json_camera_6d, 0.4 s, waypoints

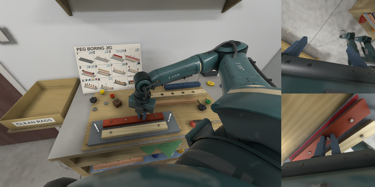R 7 113 532, 0 74 67, 94 23 -25, 15. L -558 283 1, 0 74 67, 81 -39 44, 110. Base. Head -36 42. Camera 500, 0 -74 -67
{"right": {"position": [0.007, 0.113, 0.532], "rotation": [0.344, -0.627, 0.699, 0.939, 0.231, -0.255], "gripper": 0.015}, "left": {"position": [-0.558, 0.283, 0.001], "rotation": [-0.586, -0.541, 0.603, 0.810, -0.391, 0.436], "gripper": 0.110}, "base": [0.000, 0.000, 0.000], "head": [-0.626, 0.731]}

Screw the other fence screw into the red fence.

{"right": {"position": [0.007, 0.113, 0.532], "rotation": [-0.536, -0.564, 0.628, 0.844, -0.358, 0.399], "gripper": 0.015}, "left": {"position": [-0.558, 0.283, 0.001], "rotation": [-0.586, -0.541, 0.603, 0.810, -0.392, 0.436], "gripper": 0.110}, "base": [0.000, 0.000, 0.000], "head": [-0.625, 0.731]}
